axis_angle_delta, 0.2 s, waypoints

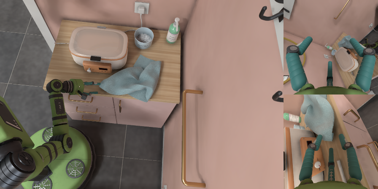R 498 21 273, 77 -29 -57, -58 -71 -41, 52. L 361 220 821, 58 -77 -28, -80 -47 -38, 102. Camera 318 -477 1396, 29 25 -92, 76 -65 7

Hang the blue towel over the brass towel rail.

right position: -0.2 0.1 2.3; rotation: 0.21 0.92 0.33 0.3; gripper: 5.7
left position: 0.0 0.0 0.0
